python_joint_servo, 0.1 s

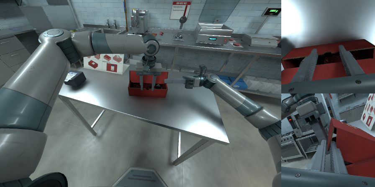R joints 53 49 -53 96 -31 55 -49, 604 -114 140, -2 100 -3, 88 1 -48, 12. L joints 103 16 -95 98 98 -86 82, 585 -3 91, 6 0 -100, -1 100 0, 56. Torso joints 660. Base. Head 4 45. Camera 136 5 487, 71 5 -71, 8 -100 0
right.servo_j([0.922, 0.859, -0.920, 1.671, -0.544, 0.964, -0.862])
right.gripper.move(0.012)
left.servo_j([1.792, 0.277, -1.663, 1.705, 1.719, -1.501, 1.423])
left.gripper.move(0.056)
torso.move(0.660)
base.move(0.000, 0.000, 0.000)
head.move(0.075, 0.781)

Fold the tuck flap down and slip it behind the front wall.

right.servo_j([0.910, 0.904, -0.886, 1.632, -0.512, 1.041, -0.891])
right.gripper.move(0.014)
left.servo_j([1.785, 0.277, -1.667, 1.703, 1.717, -1.499, 1.422])
